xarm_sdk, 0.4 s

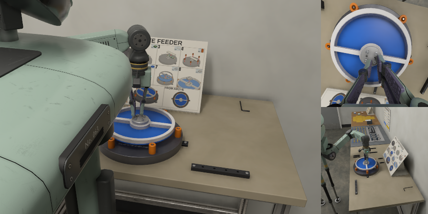R 634 -88 111, 0 0 -100, -19 98 0, 14. Base. Camera -261 -306 589, 88 14 -45, 17 -98 4
arm.set_servo_cartesian([634.4, -87.7, 110.9, 179.8, 0.0, -169.1])
arm.set_gripper_position(99)
base.move(0.0, 0.0, 0.0)

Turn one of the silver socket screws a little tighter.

arm.set_servo_cartesian([622.4, -84.3, 112.1, 180.2, 0.0, -122.1])
arm.set_gripper_position(95)
base.move(0.1, 0.0, 0.0)
